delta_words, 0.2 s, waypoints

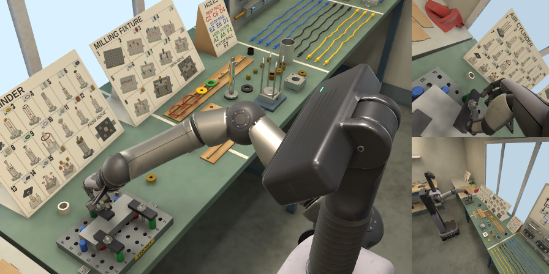R -273 891 793, -1 100 0, -73 -1 68, 19, tips 14 18 90, 14 61 91, 5 37 62, -8 34 55. Base. Camera 1819, 0 65 76, 100 1 0

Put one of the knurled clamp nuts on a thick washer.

R right 1 up 19 tipaway 0 open 1t500500500i500500500m500500499r500500500 B500500500
